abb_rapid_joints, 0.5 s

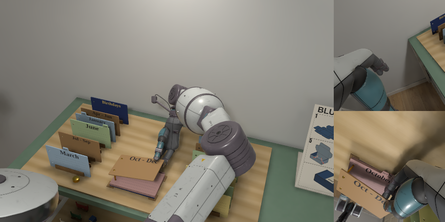R joints 145 30 -127 70 145 -114 44, 683 -194 90, -99 16 -4, 2 -10 -99, 0, tips 21 48 152, 34 67 154, 9 65 154. L joints 87 73 -9 113 76 -101 25, 632 493 243, 0 0 -100, -100 0 0, 119, tips 21 13 152, 30 -130 154, 6 -130 154. Torso joints 277. Base. Camera -190 -407 985, 78 16 -61, 21 -98 1
T_ROB_R: MoveAbsJ [145.0,29.8,-126.8,69.7,145.2,-113.8,43.6], vmax, fine, tool0;
T_ROB_R: g_MoveTo 0.0;
T_ROB_R: Set_thumb [21.5,47.5,152.3];
T_ROB_R: Set_index [33.8,67.2,154.3];
T_ROB_R: Set_middle [9.3,65.0,154.0];
T_ROB_L: MoveAbsJ [86.7,72.8,-8.9,113.0,76.4,-101.0,25.1], vmax, fine, tool0;
T_ROB_L: g_MoveTo 119.0;
T_ROB_L: Set_thumb [21.4,13.5,151.9];
T_ROB_L: Set_index [29.9,-129.6,153.6];
T_ROB_L: Set_middle [5.8,-130.1,154.5];
Set_torso [276.8];
Set_base [0.0,0.0,0.0];

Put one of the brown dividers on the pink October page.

T_ROB_R: MoveAbsJ [144.0,29.8,-126.6,69.5,144.5,-113.1,43.4], vmax, fine, tool0;
T_ROB_R: Set_thumb [20.9,60.2,147.6];
T_ROB_R: Set_index [32.8,62.6,152.8];
T_ROB_R: Set_middle [8.5,59.4,151.2];
T_ROB_L: MoveAbsJ [86.8,72.8,-9.0,113.0,76.4,-101.1,25.0], vmax, fine, tool0;
